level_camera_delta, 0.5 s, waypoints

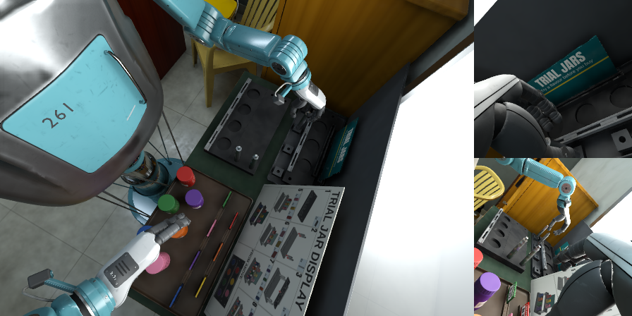R -120 490 -1, 24 94 24, 66 -34 67, 96, tips 15 -12 123, 21 106 124, 4 106 125. L 247 560 360, 1 100 0, -99 1 17, 33, tips 15 -22 124, 22 -71 125, 4 -71 126. Base. Camera 1578, 7 93 36, 100 -7 0

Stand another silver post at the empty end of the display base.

R500500500 L543508537500456501501t500500500i500500500m500500500
